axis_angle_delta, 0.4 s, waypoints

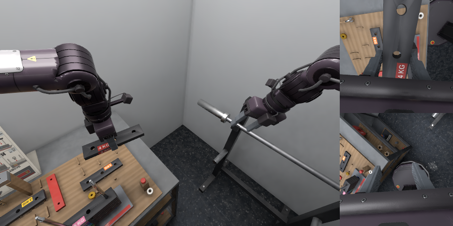R 472 -302 351, 20 33 -92, -15 -92 -36, 58. L 450 161 342, 0 1 -100, -91 -42 0, 50. Base. Camera 144 -19 760, 71 -5 -70, -7 -100 -1

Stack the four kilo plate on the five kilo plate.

right position: -0.5 1.2 0.5; rotation: -0.91 -0.40 0.14 0.7
left position: -0.5 1.2 0.3; rotation: -0.90 -0.40 0.14 0.8; gripper: 4.0
base: -4.5 5.6 9.9
